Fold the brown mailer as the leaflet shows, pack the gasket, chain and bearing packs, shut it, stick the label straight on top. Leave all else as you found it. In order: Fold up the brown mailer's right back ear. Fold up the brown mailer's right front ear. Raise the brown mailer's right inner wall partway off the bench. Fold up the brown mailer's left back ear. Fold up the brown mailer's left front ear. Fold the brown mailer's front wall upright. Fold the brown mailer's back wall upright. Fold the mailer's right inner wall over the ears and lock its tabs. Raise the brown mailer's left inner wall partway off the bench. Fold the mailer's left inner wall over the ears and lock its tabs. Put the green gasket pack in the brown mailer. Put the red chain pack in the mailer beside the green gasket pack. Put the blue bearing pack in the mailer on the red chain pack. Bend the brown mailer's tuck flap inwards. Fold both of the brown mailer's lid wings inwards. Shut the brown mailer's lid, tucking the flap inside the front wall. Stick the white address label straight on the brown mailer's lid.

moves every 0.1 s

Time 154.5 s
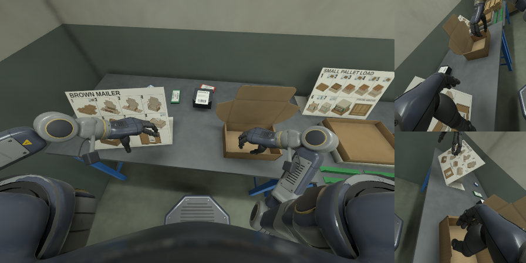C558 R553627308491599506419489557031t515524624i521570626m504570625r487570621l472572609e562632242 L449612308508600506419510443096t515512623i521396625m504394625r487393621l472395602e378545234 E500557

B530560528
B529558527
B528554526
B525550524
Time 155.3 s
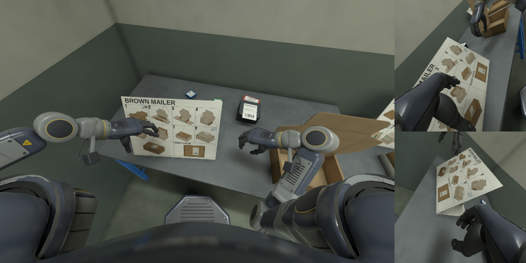C558 R554626307491599506419490557031t515524624i521570626m504570626r487570621l472572609e561632243 L449612308508599505419510443096t515512623i521396625m504394625r487393621l472395602e377545234 E500557

B507514506
hold
hold
hold
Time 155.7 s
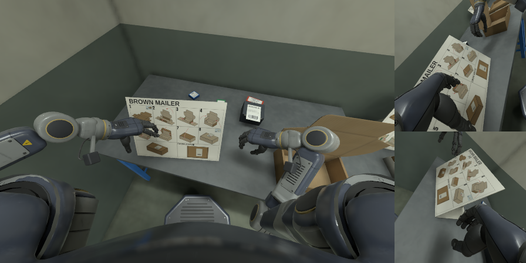C558 R554626308491599506419489557031t515524624i521570626m504570625r487570621l472572609e559632245 L449612308508600506418510443096t515512623i521396625m504394625r487393621l472395602e375545235 E500557

hold
hold
hold
hold
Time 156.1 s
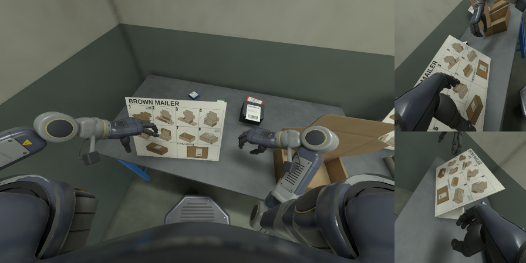C558 R553626308491599506419490557031t515524624i521570626m504570625r487570621l472572609e559632245 L449612308508600506419510443096t515512623i521396625m504394625r487393621l472395602e375545234 E500557

hold
hold
hold
hold
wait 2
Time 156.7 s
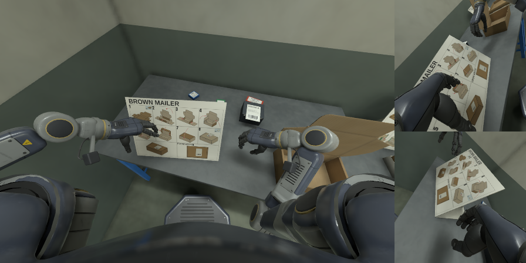C558 R553626308491599506419489557031t515524624i521570626m504570625r487570621l472572609e559632245 L449612308508600506419510443096t515512623i521396625m504394625r487393621l472395602e375545234 E500557

hold
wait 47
R504495521503497498500t500497500i500503500m500503500r500503500l500503500
R507490543505494496500r500504500
R507490551505493496500t500495500i500505500m500505500r500505500l500505500
